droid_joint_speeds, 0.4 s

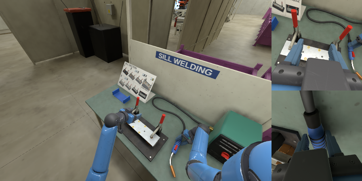R joints 46 17 65 24 -98 0, 420 -436 33, 11 46 -88, -69 -61 -40, 45. L joints -26 12 115 19 -75 -19, 547 -93 328, 54 -62 -57, -75 -66 0, 66. Torso joints 829. Base. Camera 113 -16 913, 74 -14 -66, -18 -98 0

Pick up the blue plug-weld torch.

[-0.01, 0.00, -0.04, 0.00, 0.05, 0.00, 0.53, 0.00, 0.00, -0.01, 0.00, 0.00, 0.00, 0.30, 0.000, 0.000, 0.000, 0.000]
